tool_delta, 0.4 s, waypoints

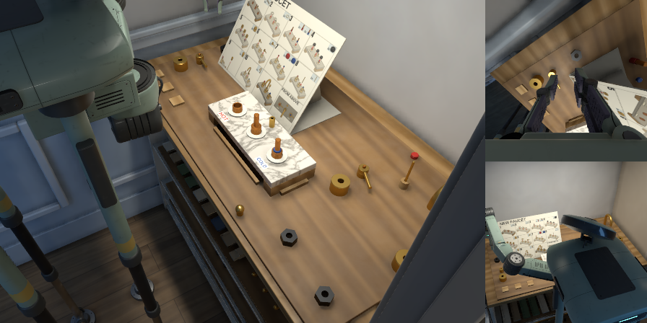R -97 644 1280, 0 100 0, 100 0 -1, 30. Base. Camera 838, 0 73 68, 100 0 0

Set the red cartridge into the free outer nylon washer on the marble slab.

R586573576500500525506 B500500500
